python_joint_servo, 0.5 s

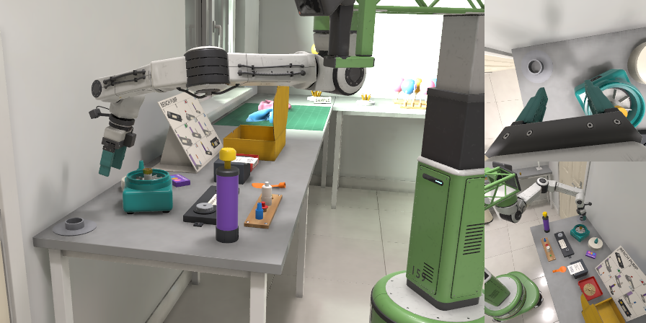R joints -15 94 105 75 -88 -64 147, 898 -249 148, 25 -11 -96, -47 -88 -2, 72. Torso joints 409. Base. Camera 989 1175 537, -31 -92 -26, -95 32 1
arm.servo_j([-0.262, 1.636, 1.827, 1.305, -1.532, -1.120, 2.561])
arm.gripper.move(0.072)
torso.move(0.409)
base.move(0.000, 0.000, 0.000)

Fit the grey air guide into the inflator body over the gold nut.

arm.servo_j([-0.336, 1.535, 1.892, 1.198, -1.253, -0.767, 2.430])
torso.move(0.408)
base.move(0.000, 0.000, 0.001)
